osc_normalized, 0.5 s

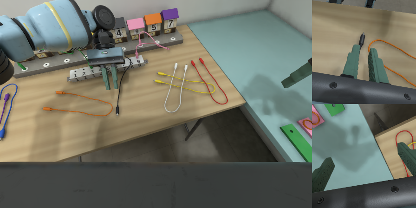R 428 -391 184, 7 1 -100, -7 100 1, 110. L 497 155 73, -76 -11 -64, -15 99 0, 17. Base. Head 0 60. Camera 213 0 443, 50 0 -87, 0 -100 0

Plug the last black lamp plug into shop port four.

[0.000, 0.000, 0.000, 0.000, 0.000, 0.000, -1.00, -0.283, -0.059, -0.236, 0.004, -0.002, -0.069, 0.70, 0.000, 0.000, 0.000, 0.000, 0.000]
